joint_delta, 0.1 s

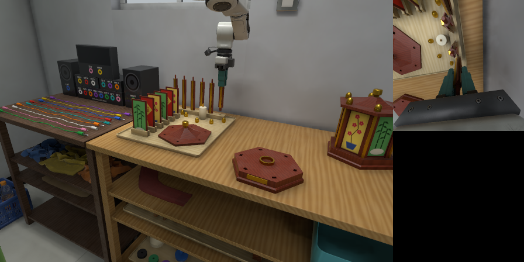R joints 41 84 -113 54 -81 68 -80, 926 -123 180, 0 0 -100, 100 4 0, 18. Torso joints 530. Base. Camera -140 -537 415, 82 42 -39, 46 -89 3

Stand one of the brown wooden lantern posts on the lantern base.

R541541508573505518535491 B500500500
